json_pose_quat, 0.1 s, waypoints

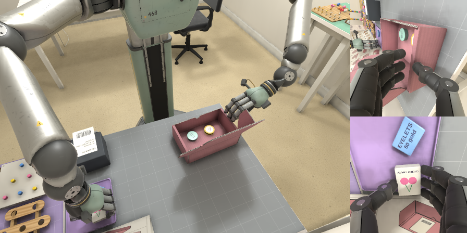R 585 -459 40, -1 -1 -100, 4 100 -1, 35, tips 0 -27 144, 23 26 146, 0 27 146, -23 26 147. L 492 98 85, -4 -85 -53, 1 53 -85, 11, tips 0 16 145, 23 -14 147, 0 -13 147, -23 -13 147. Base. Camera 847 -313 686, -58 27 -77, 45 89 -2
{"right": {"position": [0.585, -0.459, 0.040], "rotation": [0.003, -0.019, -1.000, 0.006], "gripper": 0.035, "thumb": [0.000, -0.027, 0.144], "index": [0.023, 0.026, 0.146], "middle": [0.000, 0.027, 0.146], "ring": [-0.023, 0.026, 0.147]}, "left": {"position": [0.492, 0.098, 0.085], "rotation": [0.015, -0.012, -0.874, 0.485], "gripper": 0.011, "thumb": [0.000, 0.016, 0.145], "index": [0.023, -0.014, 0.147], "middle": [0.000, -0.013, 0.147], "ring": [-0.023, -0.013, 0.147]}, "base": [0.000, 0.000, 0.000]}

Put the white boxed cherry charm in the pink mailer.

{"right": {"position": [0.584, -0.458, 0.071], "rotation": [0.005, -0.015, -1.000, 0.003], "gripper": 0.021, "thumb": [0.000, -0.019, 0.142], "index": [0.023, 0.022, 0.145], "middle": [0.000, 0.023, 0.145], "ring": [-0.023, 0.020, 0.145]}, "left": {"thumb": [0.000, 0.015, 0.145], "middle": [0.000, -0.014, 0.147], "ring": [-0.023, -0.014, 0.147]}}
